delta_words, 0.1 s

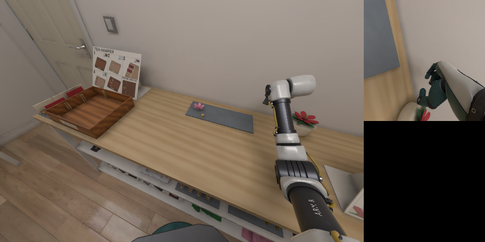R 499 377 523, 51 85 10, -16 -2 99, 17, tips 17 25 106, 17 69 108, 6 43 74, -10 41 66, -22 39 59. Base. Camera 506, 2 70 72, 100 -3 0

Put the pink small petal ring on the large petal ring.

R left 58 down 11 away 20 ccw 1 tipright 1 close 1t500500500i500500500m500500500r500500500l500500500 B500500500
